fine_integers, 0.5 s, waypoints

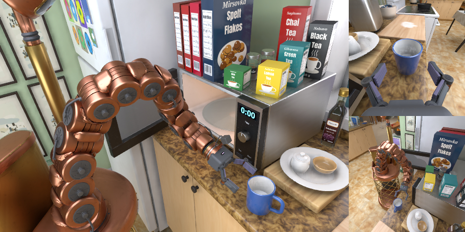R 566 157 75, 78 -53 -33, -55 -84 4, 96. Camera 506 -399 657, -23 82 -52, 97 21 -9
56554,15736,7464,22175,-6218,15496,9568

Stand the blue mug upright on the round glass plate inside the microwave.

57149,15397,6543,21716,-6520,16061,9568
